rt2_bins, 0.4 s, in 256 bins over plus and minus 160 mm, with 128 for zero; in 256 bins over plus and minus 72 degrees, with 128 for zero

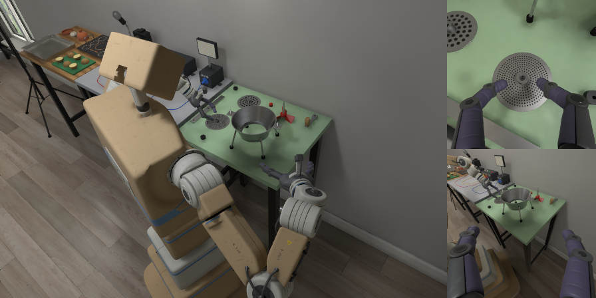R 301 -301 296, 44 80 -41, 84 -53 -12, 126, tips 0 -74 146, 0 74 147. L 420 341 46, 42 -46 -79, -74 -68 0, 45, tips 0 31 146, 0 -30 147. Base. Camera -178 -775 1046, 35 62 -70, 81 -58 -10

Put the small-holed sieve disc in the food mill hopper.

0 128 128 128 128 128 128 0 128 128 128 128 128 128 129 126 124 128 128 128 185 128 124 128 128 133 128 128 128 128
